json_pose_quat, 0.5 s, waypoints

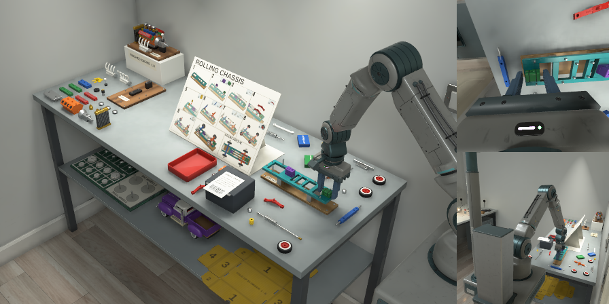R 529 -109 64, 0 0 -100, 100 1 0, 42. Base. Camera -196 1053 1134, 58 -58 -57, -71 -71 0
{"arm": {"position": [0.529, -0.109, 0.064], "rotation": [0.001, -0.702, -0.712, -0.001], "gripper": 0.042}, "base": [0.000, 0.000, 0.000]}

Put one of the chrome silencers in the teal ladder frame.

{"arm": {"position": [0.537, -0.092, 0.096], "rotation": [0.000, -0.645, -0.764, -0.002], "gripper": 0.039}}
